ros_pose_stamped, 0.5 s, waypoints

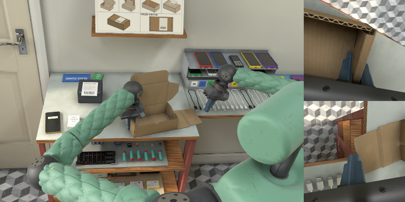R 750 -275 67, 1 31 -95, 2 95 31, 0. L 787 103 15, 0 0 -100, 1 100 0, 9. Base. Camera -291 508 1062, 72 -33 -61, -36 -93 8
right_pose: {position: {x: 0.7498, y: -0.2752, z: 0.0668}, orientation: {x: 0.011, y: 0.987, z: 0.159, w: 0.004}}
right_gripper: {position: 0.0000}
left_pose: {position: {x: 0.7874, y: 0.1030, z: 0.0150}, orientation: {x: 0.007, y: 1.000, z: 0.002, w: 0.002}}
left_gripper: {position: 0.0092}
base: {forward: 0.0000, left: 0.0000, turn_left: 0.000}

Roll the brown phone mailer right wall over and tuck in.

right_pose: {position: {x: 0.7516, y: -0.2745, z: 0.0148}, orientation: {x: 0.008, y: 0.968, z: 0.250, w: 0.001}}
left_pose: {position: {x: 0.7865, y: 0.1030, z: 0.0097}, orientation: {x: 0.008, y: 1.000, z: 0.000, w: 0.000}}
left_gripper: {position: 0.0060}
base: {forward: -0.0001, left: 0.0000, turn_left: -0.001}
